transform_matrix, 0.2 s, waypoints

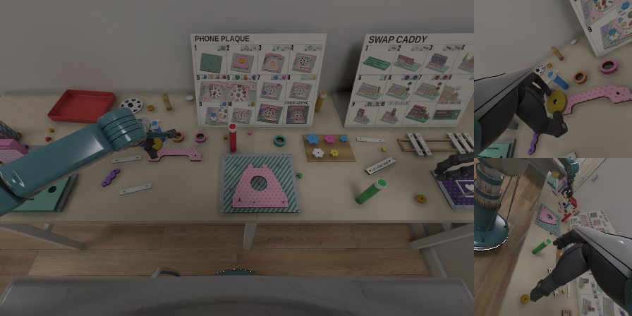R 320 -490 990, 0 0 -100, 34 94 0, 96, tips 15 -12 123, 21 106 124, 4 106 125. L 499 251 873, 0 0 -100, -92 -39 0, 26, tips 16 -19 107, 16 -75 108, 6 -45 64. Base. Head 0 57. Camera 125 0 1388, 54 0 -84, 0 -100 0
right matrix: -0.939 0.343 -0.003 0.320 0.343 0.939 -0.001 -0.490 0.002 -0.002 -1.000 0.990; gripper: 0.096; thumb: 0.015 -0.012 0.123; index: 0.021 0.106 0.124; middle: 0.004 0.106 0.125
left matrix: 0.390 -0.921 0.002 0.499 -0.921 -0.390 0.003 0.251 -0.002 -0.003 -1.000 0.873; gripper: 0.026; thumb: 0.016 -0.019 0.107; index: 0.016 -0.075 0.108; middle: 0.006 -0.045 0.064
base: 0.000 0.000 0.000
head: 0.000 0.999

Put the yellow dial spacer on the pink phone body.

right matrix: -0.939 0.343 -0.002 0.320 0.343 0.939 -0.001 -0.491 0.002 -0.001 -1.000 0.990
left matrix: 0.317 -0.949 -0.006 0.483 -0.949 -0.317 0.003 0.191 -0.005 0.005 -1.000 0.874; gripper: 0.011; thumb: 0.017 -0.028 0.105; index: 0.017 -0.066 0.105
